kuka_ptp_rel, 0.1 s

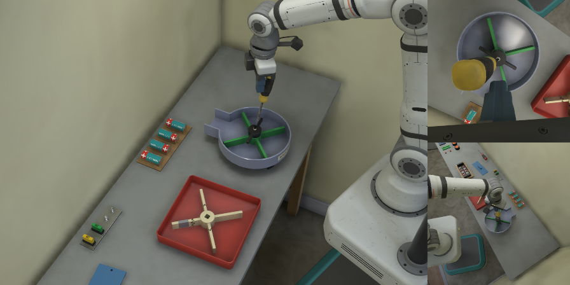R joints -14 10 112 0 59 139, 488 110 260, 0 0 -100, -82 57 0, 0. Torso joints 487. Base. Camera -209 954 1268, 48 -46 -75, -69 -72 0

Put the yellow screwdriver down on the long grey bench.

GRIP(1.5)
